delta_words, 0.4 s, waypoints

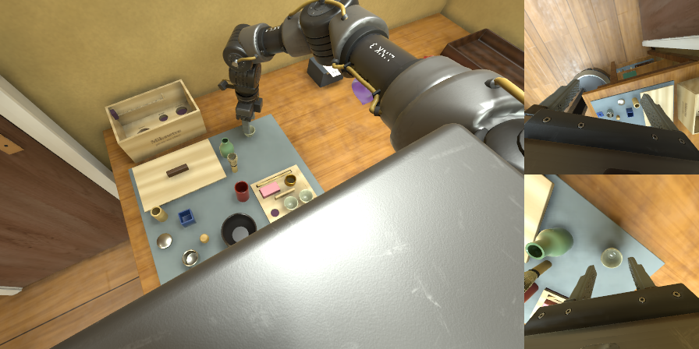R -45 661 555, 0 100 -1, 24 1 97, 57. L -501 421 64, 0 100 0, 5 0 100, 110. Base. Head -30 62. Camera 739, 0 88 47, 100 0 0

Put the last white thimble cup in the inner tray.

R left 2 down 38 away 1 tipaway 0 L right 0
